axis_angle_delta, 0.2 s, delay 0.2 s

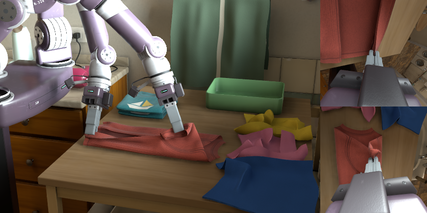R 562 -66 887, 38 -17 -91, 20 -94 26, 4. L 305 -76 852, 0 -51 -86, 1 -86 51, 5. Base. Camera 850 -1221 1383, -26 90 -34, 96 28 -1

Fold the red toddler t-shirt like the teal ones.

right position: -0.1 2.6 -1.6; rotation: -0.36 0.09 0.93 10.0; gripper: 0.2
left position: 0.0 1.0 -0.6; rotation: -1.00 0.01 0.00 6.7; gripper: 0.7
base: 0.0 0.0 0.0
